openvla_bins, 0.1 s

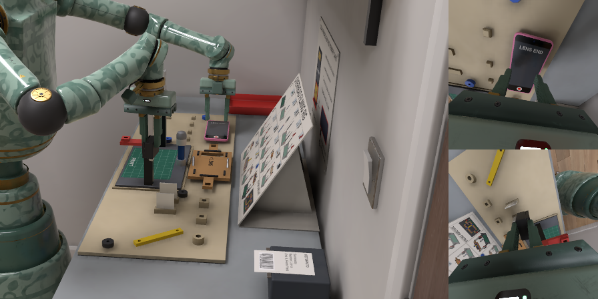R -171 -20 1448, -2 92 39, -98 -11 19, 19. L -24 -103 1966, -5 98 19, 100 5 -2, 48. Base. Camera 741, 4 -92 -39

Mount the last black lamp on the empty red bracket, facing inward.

120 123 130 127 156 139 0 128 128 128 128 128 128 111 128 128 128
